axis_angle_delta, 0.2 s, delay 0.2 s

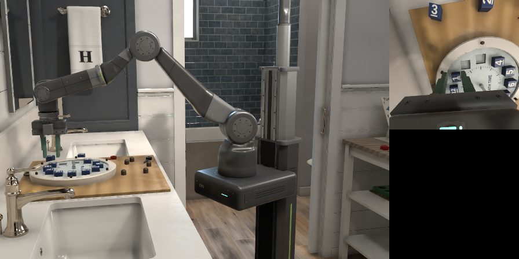R 624 -353 976, 0 0 -100, -89 45 0, 33. Base. Camera 1070 1091 1315, -59 -79 -17, -80 60 0

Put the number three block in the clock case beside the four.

position: -2.2 -8.8 -0.2; rotation: -0.01 -0.03 -1.00 9.6; gripper: 4.1
base: 0.0 0.0 0.0
